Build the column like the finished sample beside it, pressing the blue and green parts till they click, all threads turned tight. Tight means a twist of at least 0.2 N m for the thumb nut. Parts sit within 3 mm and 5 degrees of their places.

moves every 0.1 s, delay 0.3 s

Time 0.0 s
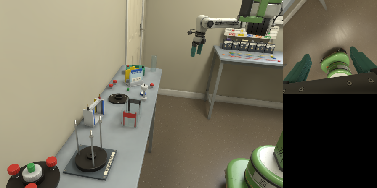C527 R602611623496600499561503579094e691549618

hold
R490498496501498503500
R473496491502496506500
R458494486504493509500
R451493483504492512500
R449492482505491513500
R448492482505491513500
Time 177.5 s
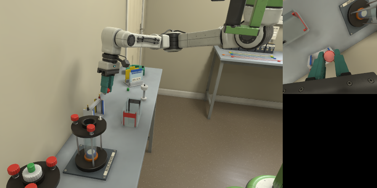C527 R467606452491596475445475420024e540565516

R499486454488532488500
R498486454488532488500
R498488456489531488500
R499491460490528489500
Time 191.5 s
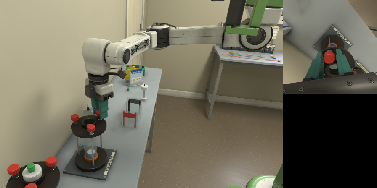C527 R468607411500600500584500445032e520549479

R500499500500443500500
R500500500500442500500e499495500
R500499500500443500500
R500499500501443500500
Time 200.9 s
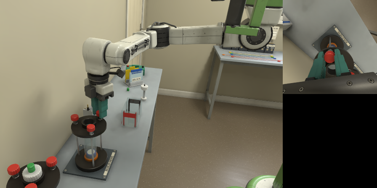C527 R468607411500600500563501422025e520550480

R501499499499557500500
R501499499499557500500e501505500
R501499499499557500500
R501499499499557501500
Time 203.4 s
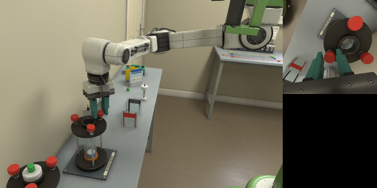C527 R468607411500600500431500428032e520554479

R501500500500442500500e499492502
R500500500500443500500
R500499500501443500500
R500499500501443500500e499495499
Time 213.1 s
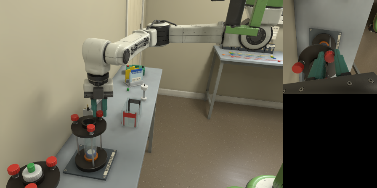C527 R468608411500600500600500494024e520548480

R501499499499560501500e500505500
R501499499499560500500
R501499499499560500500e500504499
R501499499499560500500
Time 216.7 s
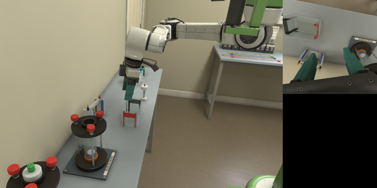C527 R492602448483598506534511407064e542547524

R525504542509456501500
R521505544511456501500
R517508546512457502500
R514511547514458503500e549482520
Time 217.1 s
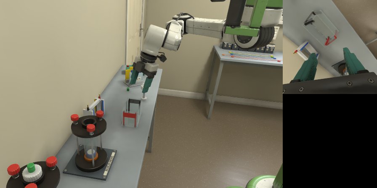C527 R504603465476597503582522447064e562542541

R512512548516458503500e545480514
R510512548517457503500
R510512548516457503500
R510512548516458503500
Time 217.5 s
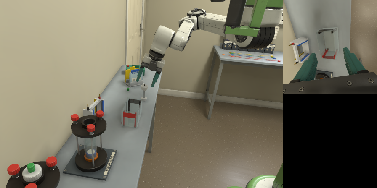C527 R510607485470595503595530509064e582536550

R510512548516458503500
R510512547516458503500
R510512546516459503500
R507513540514463503500
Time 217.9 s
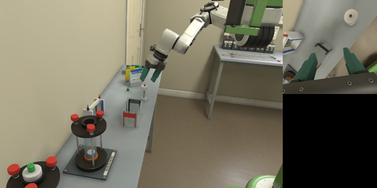C527 R513612505462593504569525568064e600528554

R503514532512469502500
R497518520510476502500
R493520510508483501500
R494514503504490501500
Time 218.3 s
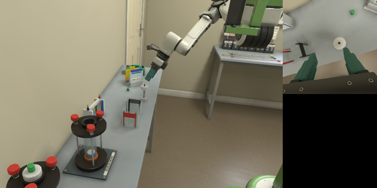C527 R516617522457590501525511596064e608521554

hold
hold
R500500500
hold
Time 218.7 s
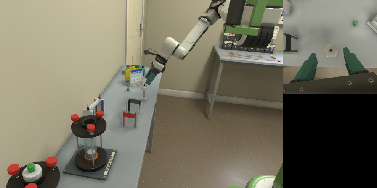C527 R513624527454589499498500600064e606523554

R496505500
R489515501
R487521501
R490521500
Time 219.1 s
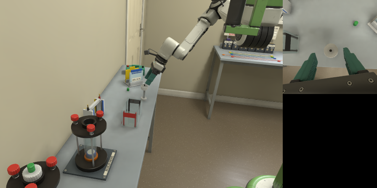C527 R513624528454589499498500600064e605524554

R495514500
R498507500
hold
hold
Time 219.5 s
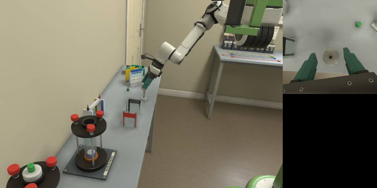C527 R509633528454589499498501600064e601532554

R500499500500501500472
hold
hold
hold
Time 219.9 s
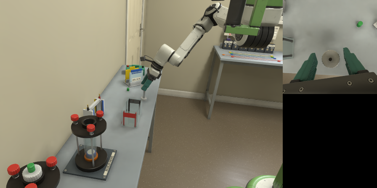C527 R509634528454589499499500600064e601533554

hold
hold
hold
hold
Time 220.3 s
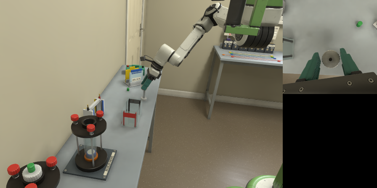C527 R508633528454589499499500600042e601533554

R500500500500500500494
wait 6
R504491498
R505481496
R499476488
R489477480
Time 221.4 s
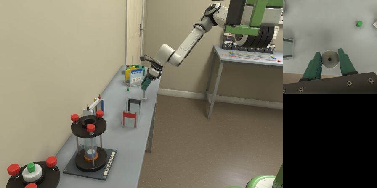C527 R509632527454589499499501600041e601532554

R481474471501501500500
R477470466500502500500
R475468464500502500500
R475469464500502500500
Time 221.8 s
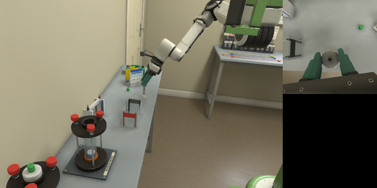C527 R506622520454589500500500600041e597524553

R475469463
R475468463500501500500
R475468463500502500500e469488487
R476468464e472495488
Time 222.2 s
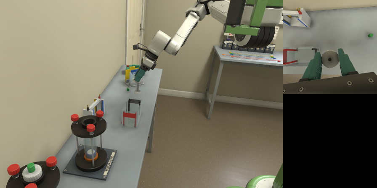C527 R497611506454589501502500600041e587518550

R476469464500502500500e471494486
R475468464e470498486
R475468463500502500500e469496483
R475469463e468500482
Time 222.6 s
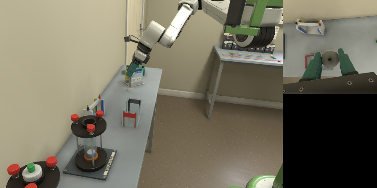C527 R486596488455589502505500600041e571511542

R476472461500501501500e467503480
R477475459500502501500e466501477
R479480456500502500500e464495470
R480485452500502500500e464493466
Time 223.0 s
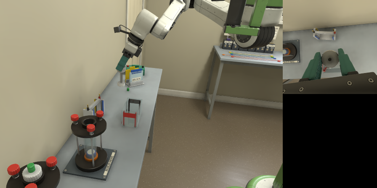C527 R477584472455589503507500600041e558511534

R482491450e464496463
R484495449500502501500e466498462
R486498449
R487499449500502500500
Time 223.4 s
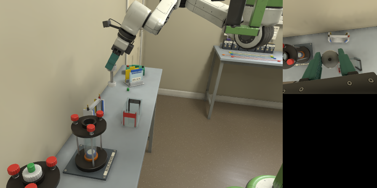C527 R469577452455589505510500600041e543509519

R487499448
R486499447500501500500e474504454
R486499448500502501500e477503452
R487499449e480505453
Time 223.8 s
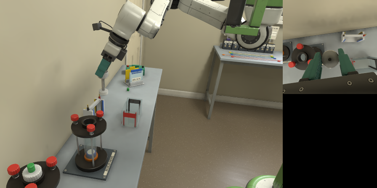C527 R464577430455589506512500599041e531511501

R489502455500501500500e484507457
R490505463500501500500e488509464
R493512476e492511477
R497517488e494512487
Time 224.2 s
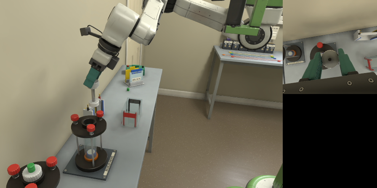C527 R459577409455589507515500599041e523513481

R499513496e497509496
Re499503499
hold
R501499500
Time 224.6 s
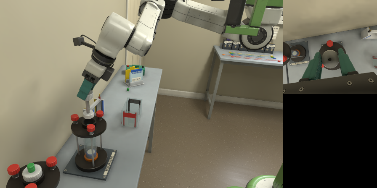C527 R458583402455589508515499599041e521518474

R501500500500501500500
hold
hold
R500500500
R500501500
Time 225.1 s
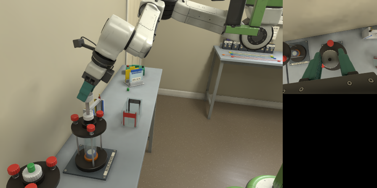C527 R458583402455589508516500599041e520518474

R500503500
R500504501
R500504501
R500503501
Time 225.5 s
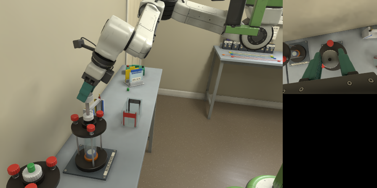C527 R458584402455589508516500599041e520518474

R500503500
R501504500
R501505500
R500505500
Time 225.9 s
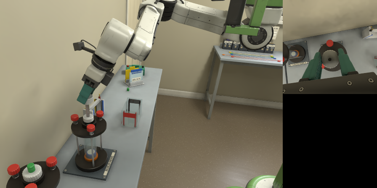C527 R457586402455589508516500599041e520519474

R500505500
R500506501500500500500
R500504500
R500502500
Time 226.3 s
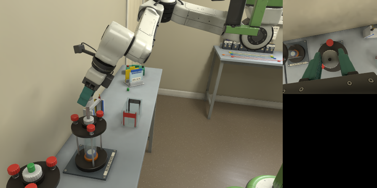C527 R458588402455589507516500599041e520521474

hold
hold
hold
R500509501
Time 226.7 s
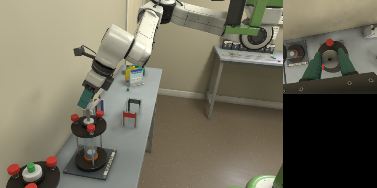C527 R457590402455589507516500599041e520522474

R500518501
R500524500e498511498
R500524500
R500522500
R501521500
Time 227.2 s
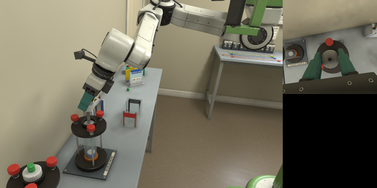C527 R457595402455589507516500599041e519525474

R501512500
hold
hold
hold
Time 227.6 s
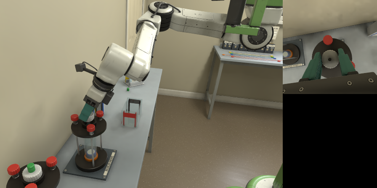C527 R457604402455589508516500599041e518530473

R500499500
hold
R500501500
R500503500
R500504500
R500504501
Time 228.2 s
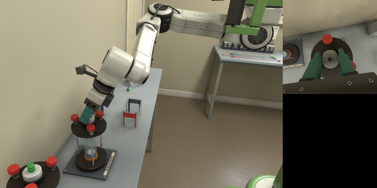C527 R457605402455589508516500599041e518530473

R500499500
R500497500
hold
hold
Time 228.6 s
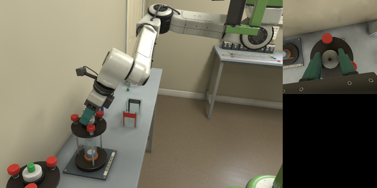C527 R458606402455589507516500599041e518531473

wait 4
R500500500499499500500
R500501500
R500503500
R500505500
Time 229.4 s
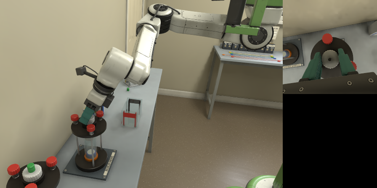C527 R458605402455589507516500599041e518531474

R500505500
hold
hold
R500500500
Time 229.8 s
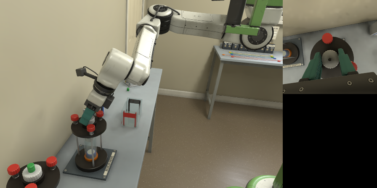C527 R458606402455589506515501599041e518532474

hold
hold
hold
hold
hold
R500500500500500500510
R500500500500500500506
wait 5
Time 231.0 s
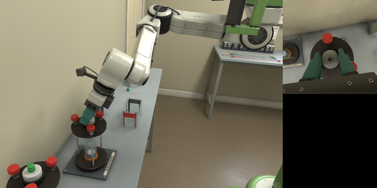C527 R458606402455589506515501599044e518532474

hold
R500485500
R501473501501501500491
R502475507501502500500
R505487515500502500500
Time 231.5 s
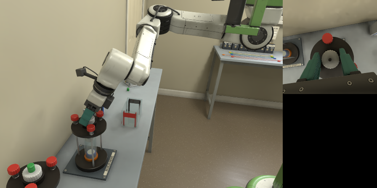C527 R457604402455589506515501599047e518531474

R508494530500503500500e507491526
R512497543500504500500e511490537
R514499551500505500500e515492544
R515500554501505501500e518493545
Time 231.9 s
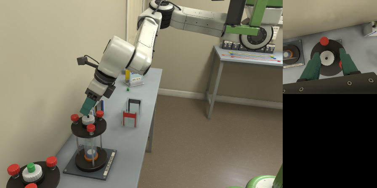C527 R459597408455589508518500598047e520526480

R516500555501505501500e520494543
R516500555501505500500e523493543
R515500555501505500500e525493541
R515499555501505500500e527493539
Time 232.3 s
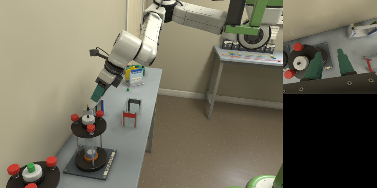C527 R464597431455588512525500597038e526523499

R515499555500505500500e529493537
R515500555500505500500
R516500554501505500500
R516499555501505501500
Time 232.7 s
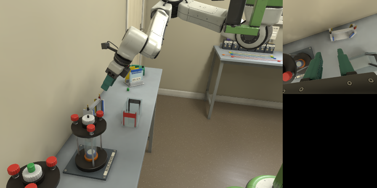C527 R470597454455588516532499595038e537520516

R515499555501505501500e536494530
R515500555501505500500e537495528
R515499554501504501500e537495524
R516499554501504501500e539495523
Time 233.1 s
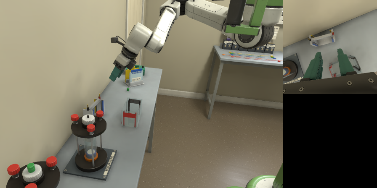C527 R474597475456588519538499593038e547519527

R516499555501505501500e538496520
R515500555500505501500e537497517
R515500555500505501500
R515499555501505501500
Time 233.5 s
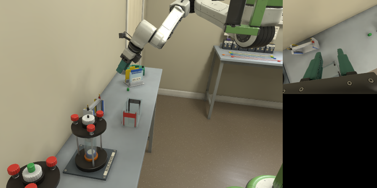C527 R480596501456587523545499589038e567516541

R515499555501505501500
R515500554501505501500
R515504553501505501500
R513510551501505501500
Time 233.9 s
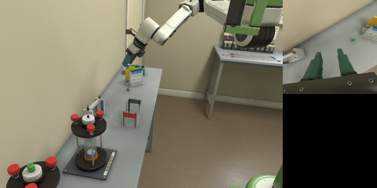C527 R486596524456586527551499586038e582516548

R510521544500504501500
R506532534500504501500e508524506
R502541521501504501500e500531505
R499544512501503501500
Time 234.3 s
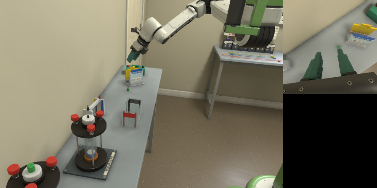C527 R490601546457585530557499582038e592520551

R497546506501502501500
R496546504501502501500
R496546503500502501500
R497545504500502501500
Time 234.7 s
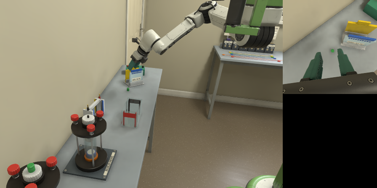C527 R490619553458584533560499580038e590534553

R497540503
R498534502501501500500
R498520501
hold
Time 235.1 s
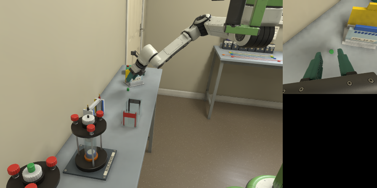C527 R488638554458584534562500578038e587550551

hold
hold
R496510505
R492520509499501501500
R491523509
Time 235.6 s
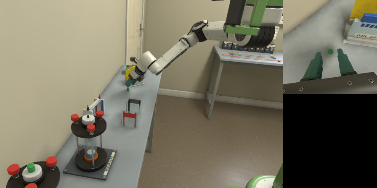C527 R488643554458584535563499578038e586554550

R493517507500500500500
R496509503
hold
R500499500
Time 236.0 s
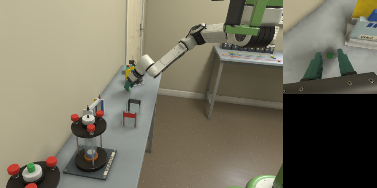C527 R485651557458584534563500577038e583560548

R500499500500500500462
hold
hold
hold
hold
